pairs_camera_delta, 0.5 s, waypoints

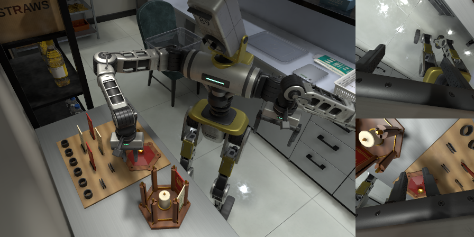R -178 149 970, -2 73 68, -100 1 -4, 30. L 331 61 902, -3 72 69, -88 -35 33, 110. Base. Camera 1010, 3 -72 -69

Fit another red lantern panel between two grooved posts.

R: position x=-170 y=-49 z=+83 rotation rx=+1.0 ry=-18.6 rz=-17.4 | L: position x=+0 y=+0 z=+0 | base forward=+0 left=+0 turn_left=+0.0
